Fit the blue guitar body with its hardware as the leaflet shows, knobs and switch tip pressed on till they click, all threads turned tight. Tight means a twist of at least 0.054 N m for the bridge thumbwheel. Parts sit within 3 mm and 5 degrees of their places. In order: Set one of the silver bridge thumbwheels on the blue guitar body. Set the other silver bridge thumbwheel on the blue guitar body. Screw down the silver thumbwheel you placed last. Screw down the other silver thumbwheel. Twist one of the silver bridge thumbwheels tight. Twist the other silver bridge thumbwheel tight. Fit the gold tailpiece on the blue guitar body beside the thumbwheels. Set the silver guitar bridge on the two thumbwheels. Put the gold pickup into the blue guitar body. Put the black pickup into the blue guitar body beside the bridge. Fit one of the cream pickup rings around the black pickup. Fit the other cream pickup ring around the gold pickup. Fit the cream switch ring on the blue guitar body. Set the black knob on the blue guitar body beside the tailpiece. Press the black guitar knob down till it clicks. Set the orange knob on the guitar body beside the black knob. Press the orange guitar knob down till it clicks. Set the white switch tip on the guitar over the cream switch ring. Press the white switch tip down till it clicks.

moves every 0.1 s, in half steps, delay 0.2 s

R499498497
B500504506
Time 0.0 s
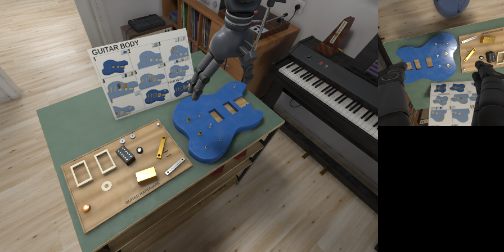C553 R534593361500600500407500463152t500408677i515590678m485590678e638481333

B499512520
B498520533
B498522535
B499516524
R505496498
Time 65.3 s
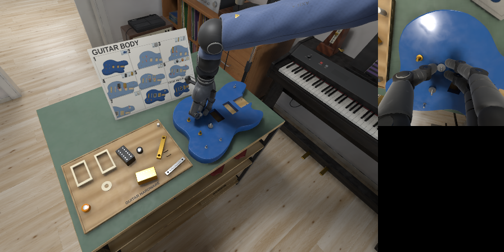C553 R524655386500600500562500579015t500480677i515518678m485518678e621525361

R501498498500510500500i500495500m500495500
Ri500495500m500495500
Ri500498500m500495500
Rt500503499i500499499m500499499
Rt500506498i500496498m500497498
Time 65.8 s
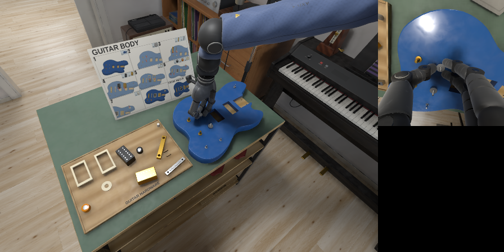C553 R524655386500600500567500575011t500478677i515512679m485511679e622526361

R497498496500506500500t500507498
R499498497500528500500
R499500497501552498500i500495498m500497499
R499504497501564498500
R499504497500566500500t500503499i500497499
R499504497500564500500
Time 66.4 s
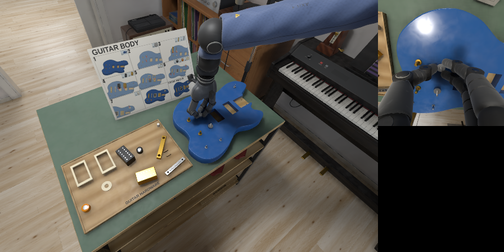C553 R524655386500600500584500555007t500481676i515511678m485511678e622529362

R500504496500564500500m500496499
R500502496500566500500t500504498m500495498
R499502497500566500500
R499502497501566498500
R500502496501566498500
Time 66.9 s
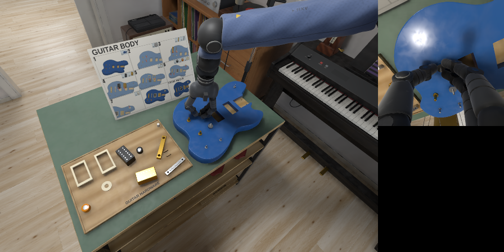C553 R524655386500600500600500498007t500481676i515509677m485512678e624535363

R500504496500566500500
R500502496500552500500
R498502495500534500500t500503500m500495499
R498504495500524500500
R499496497500500500500
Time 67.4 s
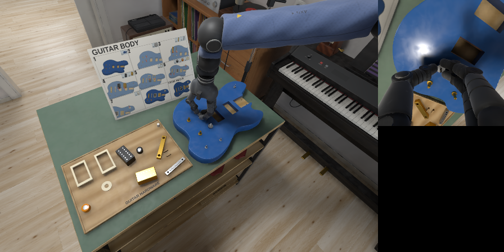C553 R524655386500600500585500447006t500481675i515506676m485513678e626539364

hold
Rt500505499m500494498
Ri500501501
Rt500505498m500493497
Rt500505498i500499500
R499500497500508500500
R499502497500522500500t500505498
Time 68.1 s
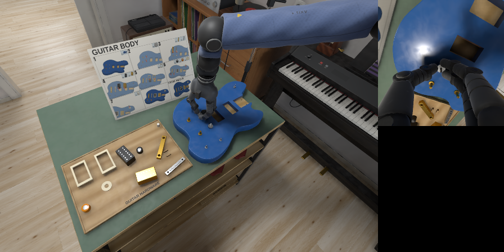C553 R524655386500600500583500445006t500482676i515507676m485513678e626539364

R499502497500530500500m500493498
R499502497500530500500i500501501
R497502496501522498500
R498502495501512498500
Rt500504499i500503501
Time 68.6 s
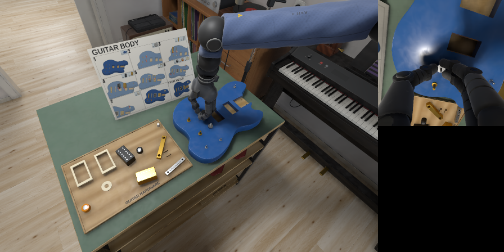C553 R525655386500600500570500429005t500482676i515505676m485514679e626540365

hold
hold
R499498497t500503499i500502501m500495498e503496499
R499494497t500501500i500500501m500499500e499486497
Rt500499500i500501500m500501500e499490497
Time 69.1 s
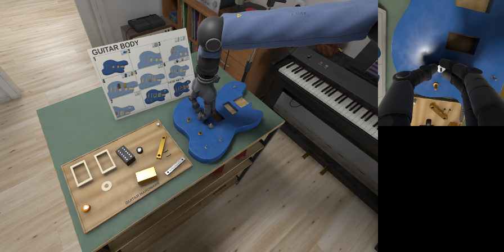C553 R524655386500600500568500427005t500481676i515505676m485513679e626541365

Rt500497500i500502500m500503500
Rt500496500i500504500m500504500
Rt500494500i500508501m500507500
Ri500516501m500508499
Rt500499500i500513501m500505499
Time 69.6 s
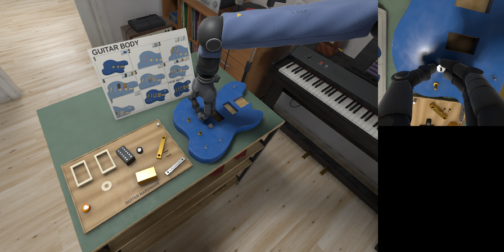C553 R524655386500600500568500427014t500477676i515509676m485518679e626538364

R499492497i500509501
R499480497e496476494
R500466496500496500500e495452487
R502454490500480500500i500501501e502452486
R507452486500460500500e510464487
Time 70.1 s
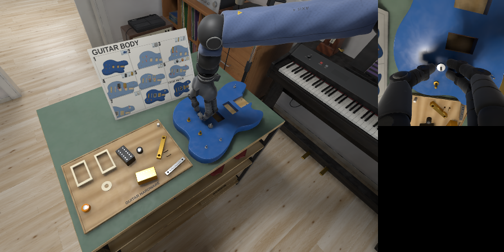C553 R524651386500600500569500427024t500476676i515522677m485523678e625533363

R512464479500436500500e515470487
R516480475500420500500
R517490473500414500500
R515494472500414500500
R516502470500414500500e512486493
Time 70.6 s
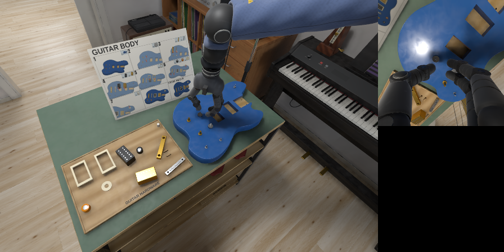C553 R528644382500600500596500471024t500476676i515523678m485523678e628525359

R515504472500414500500e513494495
R515504472500414500500e516508499
R518510471498416499500e516508499
R516510476500430500500
R512506479500446500500
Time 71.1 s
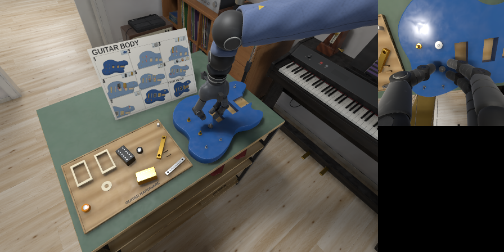C553 R533646374500600500583500555024t500476676i515523678m485523678e633522357

R507502486500464500500
R503500488500478500500
R501500494500488500500
R500498496
hold
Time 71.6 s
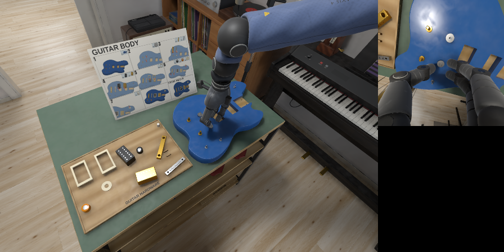C553 R535647371500600500562500579024t500476676i515523678m485523678e635522357

hold
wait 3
R499506497
R499514497
R499522497
R499524497
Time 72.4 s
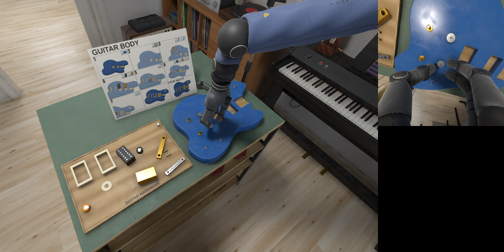C553 R535649371500600500562500579024t500476676i515523678m485523678e635523357

R501522498
R501514498
R499508497
R499504497
hold
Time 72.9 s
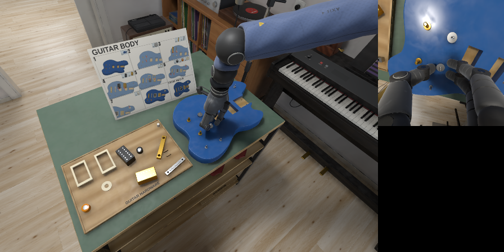C553 R535654371500600500562500579024t500476676i515523678m485523678e634526358

hold
R500498496
hold
hold
hold
R499498497500502500500t500504500i500495500m500495500
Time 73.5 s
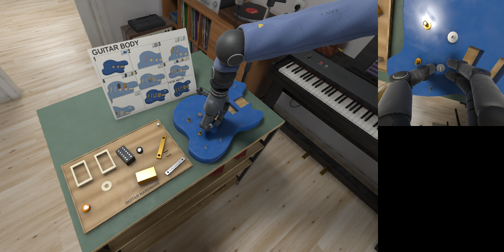C553 R535655371500600500562500579024t500476676i515523678m485523678e634526359

R499498497500504500500
R499496497501506498500t500504500i500495500m500495500
R499496497501508498500t500499500i500494500m500495500
R498496499500508500500t500499500i500495500m500495500e500500500
R499498497500510500500i500494500m500495500
Ri500494500m500495500
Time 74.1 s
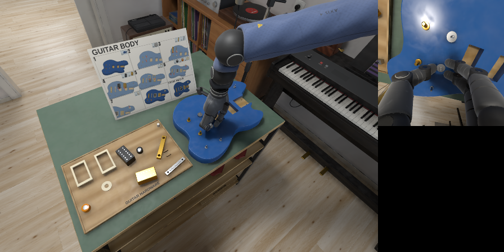C553 R535655371500600500566500575015t500478676i515516678m485516678e634526359

Ri500494500m500495500
Ri500499500m500499500
Rt500504499i500497498m500497498
R499498497500504500500t500507498i500495497m500495497
R499500497500528500500t500509497i500494497m500493497
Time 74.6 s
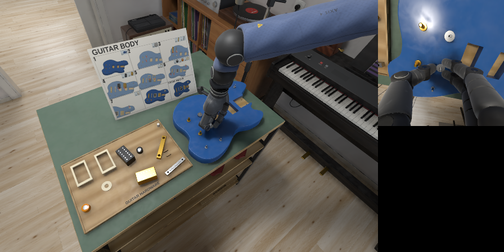C553 R535655371500600500568500573011t500478676i515511679m485513679e634526359

R499500497500554500500
R499502497500564500500
R499502497500566500500t500503499i500499500m500497499
R500502496500568500500
R500502496500568500500t500502500m500495499
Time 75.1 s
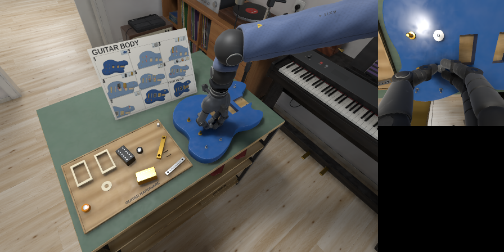C553 R535655371500600500593500537006t500481675i515507676m485512678e635530360

R500502496500568500500
R500502496500568500500
R500502496501568498500
R498502495501566498500i500502501m500493497
R497502496500568500500
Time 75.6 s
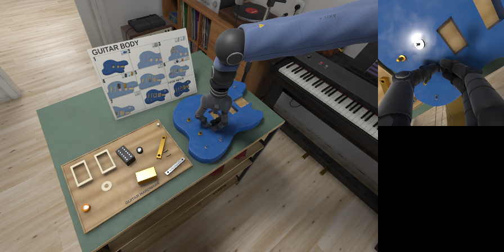C553 R535655371500600500597500476007t500480676i515506676m485513679e636534361

R498502495500568500500t500504499m500492497
R498502495500568500500m500491497
R496502494502566501500
R496502494502558501500t500504498i500506503
R499498497500476500500i500507504
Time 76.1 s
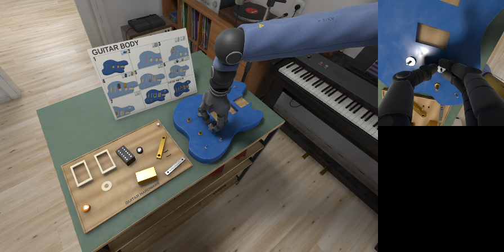C553 R535655371500600500569500428005t500481676i515503675m485514679e637538361

R498498499498452499500t500505498i500508504m500489496
hold
Rt500502500i500505503m500492497
hold
R499502497500508500500
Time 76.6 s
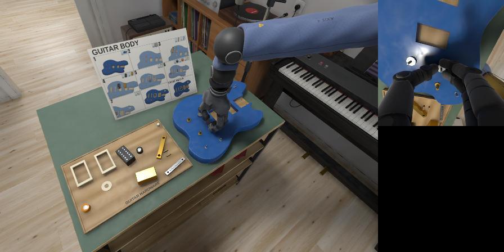C553 R535655371501600500573499432004t500483675i515505676m485513678e637538362

R499502497500520500500
R499502497500528500500t500502499
R499502497500530500500m500491496
R499502497502524501500
R498502499502514501500
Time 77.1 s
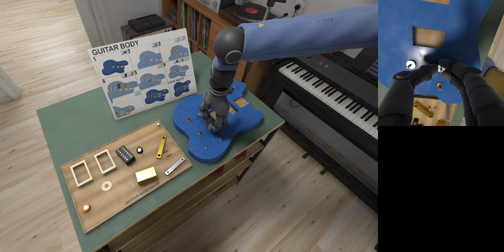C553 R535654371501600500560499420004t500482676i515505677m485512678e638540362

R498502499500508500500i500500499m500496499
hold
hold
hold
R499502497500514500500i500500501
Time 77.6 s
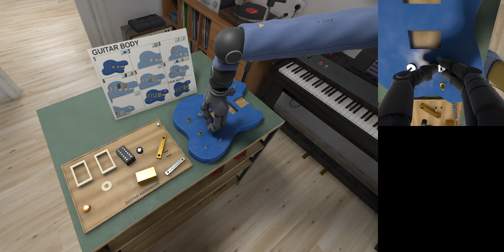C553 R535655371501600500554499416003t500483675i515506676m485512677e638540362

R499502497502540501500
R498500499502560501500
R498500499500566500500
R498502499500568500500m500495499
R496502498500568500500i500503501
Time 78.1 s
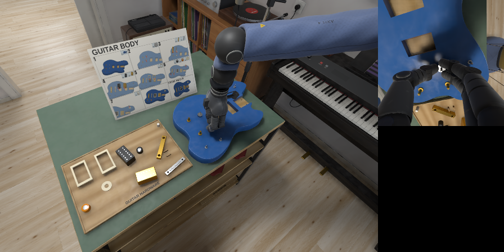C553 R535654371500600500525500403002t500483675i515504676m485512678e639542362

R496502498500568500500i500505502m500493498
R496502498503568499500m500491497
R496502498503568499500i500508504
R496502498500568500500i500506503m500492498
R496500498500568500500t500502500
